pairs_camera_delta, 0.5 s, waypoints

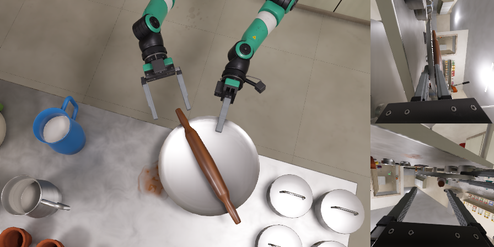R -37 -35 917, 29 94 -16, 96 -28 8, 80. L 93 16 946, -29 91 -29, 0 -30 -95, 14. Base. Camera 1815, -1 -30 -95

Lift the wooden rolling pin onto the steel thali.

R: position x=+0 y=+0 z=+0 | L: position x=+1 y=+12 z=+38 rotation rx=-0.7 ry=-0.2 rz=+0.1 grip=-5 | base forward=+0 left=+0 turn_left=+0.0
